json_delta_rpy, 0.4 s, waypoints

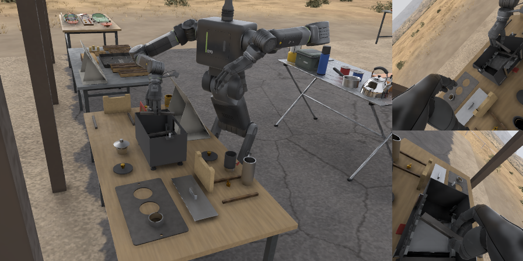R 455 -68 219, 0 0 -100, 78 63 0, 8, tips 15 34 124, 24 57 125, 6 58 125, -10 43 56, -22 42 51. L 455 339 444, 0 0 -100, -70 71 0, 96, tips 15 12 123, 21 -106 124, 4 -106 125, -13 -107 122, -28 -104 102. Base. Camera 1535 970 883, -72 -53 -45, -61 79 4

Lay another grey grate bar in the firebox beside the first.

{"right": {"position": {"x": 2.6, "y": -0.6, "z": -74.4}, "rotation": {"roll": 0.4, "pitch": -0.1, "yaw": 14.7}, "grip": 0.00, "thumb": {"thumb_x": 3.7, "thumb_y": 24.6, "thumb_z": -10.5}, "index": {"index_x": -2.2, "index_y": -11.6, "index_z": -4.7}, "middle": {"middle_x": -0.7, "middle_y": -10.8, "middle_z": -5.2}, "ring": {"ring_x": -0.2, "ring_y": -0.6, "ring_z": -0.2}, "little": {"little_x": 0.5, "little_y": -0.4, "little_z": 0.3}}, "left": {"position": {"x": -0.1, "y": 0.1, "z": 0.0}, "rotation": {"roll": 0.1, "pitch": 0.0, "yaw": 0.0}}}
